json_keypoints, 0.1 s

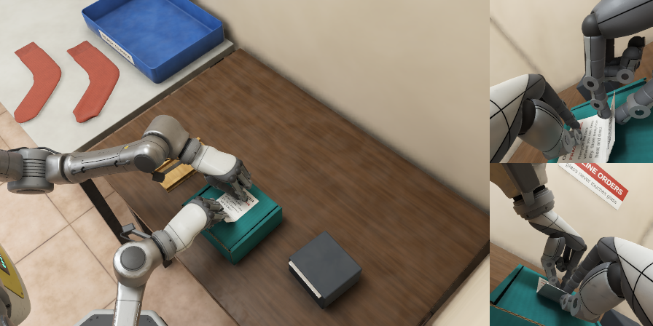R 505 -82 106, 69 2 -72, 72 -11 68, 0, tips 17 39 133, 18 56 135, 7 48 67, -11 46 60. L 575 -83 91, 19 -38 -91, -39 82 -42, 0, tips 18 -43 131, 19 -60 137, 7 -47 79, -11 -44 70. Base. Camera 255 -545 1022, 34 46 -82, 73 -68 -7
{"right": {"points": [422.0, -84.4, 192.7, 497.5, -81.1, 98.9, 511.9, -83.3, 112.6], "thumb": [16.8, 39.2, 133.1], "index": [18.2, 56.1, 134.7], "middle": [6.7, 48.4, 67.5], "ring": [-10.8, 46.4, 60.2]}, "left": {"points": [552.7, -36.9, 199.8, 571.5, -74.4, 86.9, 579.2, -90.7, 95.4], "thumb": [17.6, -43.1, 131.3], "index": [19.1, -59.6, 136.9], "middle": [6.7, -47.0, 79.4], "ring": [-10.7, -43.6, 70.0]}, "base": [0.0, 0.0, 0.000]}

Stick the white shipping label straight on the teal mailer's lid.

{"right": {"points": [424.1, -84.6, 191.7, 499.1, -81.3, 97.4, 514.4, -83.6, 111.9], "thumb": [15.9, 36.0, 133.1], "index": [17.6, 58.4, 134.9], "middle": [6.7, 48.4, 67.8], "ring": [-10.8, 46.4, 60.1]}, "left": {"points": [548.4, -37.5, 200.6, 566.3, -74.5, 87.4, 574.3, -91.5, 96.1], "thumb": [16.4, -36.1, 133.5], "index": [18.8, -58.3, 137.0], "middle": [6.7, -47.4, 80.8], "ring": [-10.8, -43.7, 71.1]}, "base": [-0.1, 0.0, 0.000]}
